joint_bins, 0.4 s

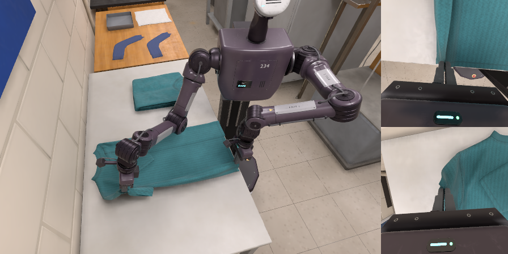R joints 26 20 24 92 -2 -107 49, 529 -527 157, 18 -24 -95, -96 -24 -12, 3. L joints 96 8 -109 110 -64 -7 115, 354 -56 69, 9 -12 -99, -97 -24 -6, 2. Torso joints 770. Base. Camera 925 -265 987, -65 0 -76, 0 100 -1

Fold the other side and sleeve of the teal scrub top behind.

112 120 148 158 128 126 117 9 132 122 128 136 126 122 141 8 129 128 128 128
